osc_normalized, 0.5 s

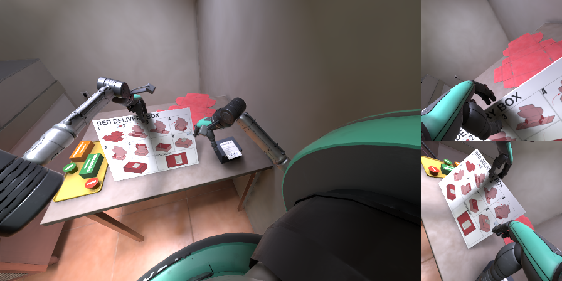R 432 -231 1039, 0 0 -100, 97 26 0, 96, tips 15 -12 123, 21 106 124, 4 106 125, -13 107 122, -28 104 102. L 684 -47 1075, 4 -2 -100, -96 28 -4, 40, tips 15 -20 124, 24 -75 125, 7 -74 125, -10 -40 66, -22 -39 60. Base. Head -31 46. Camera 74 -42 1463, 59 -36 -72, -51 -86 1

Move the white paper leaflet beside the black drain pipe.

[0.000, 0.000, 0.000, 0.000, 0.000, 0.000, -1.00, 0.000, 0.000, 0.000, 0.000, 0.000, 0.000, 0.000, 0.000, 0.000, 0.000, 0.000, 0.000, 0.000, 0.000, 0.000, -0.007, 0.003, -0.038, 0.000, 0.000, 0.000, 0.20, 0.000, -0.013, 0.000, 0.000, 0.000, 0.000, 0.000, 0.000, 0.000, 0.000, 0.000, 0.000, 0.000, 0.000, 0.000, 0.000, 0.000, 0.000, 0.000, 0.000]
